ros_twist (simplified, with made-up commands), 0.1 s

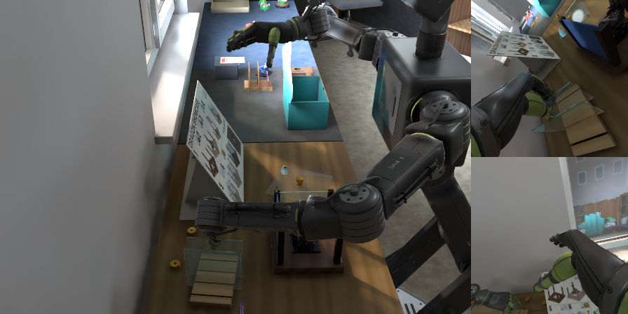R 455 -92 1277, 50 72 -47, 86 -36 35, 96, tips 15 -12 123, 21 106 124, 4 106 125, -13 107 122, -28 104 102. L 552 238 915, 17 -8 -98, 10 99 -6, 0, tips 14 -42 124, 23 -53 125, 6 -54 125, -10 -41 58, -21 -41 52. Camera 480 1144 1754, 1 -84 -54, -100 0 -2

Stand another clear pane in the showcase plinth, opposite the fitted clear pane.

right_twist: {linear: {x: 0.000, y: 0.000, z: 0.000}, angular: {x: 0.00, y: 0.00, z: 0.00}}
right_gripper: {position: 0.096}
right_thumb: {thumb_x: 0.000, thumb_y: 0.000, thumb_z: 0.000}
right_index: {index_x: 0.000, index_y: 0.000, index_z: 0.000}
right_middle: {middle_x: 0.000, middle_y: 0.000, middle_z: 0.000}
right_ring: {ring_x: 0.000, ring_y: 0.000, ring_z: 0.000}
right_little: {little_x: 0.000, little_y: 0.000, little_z: 0.000}
left_twist: {linear: {x: 0.001, y: -0.002, z: 0.105}, angular: {x: 0.00, y: 0.00, z: 0.00}}
left_gripper: {position: 0.000}
left_thumb: {thumb_x: 0.000, thumb_y: 0.000, thumb_z: 0.000}
left_index: {index_x: 0.000, index_y: 0.000, index_z: 0.000}
left_middle: {middle_x: 0.000, middle_y: 0.000, middle_z: 0.000}
left_ring: {ring_x: -0.009, ring_y: -0.007, ring_z: -0.017}
left_little: {little_x: 0.000, little_y: 0.000, little_z: 0.000}
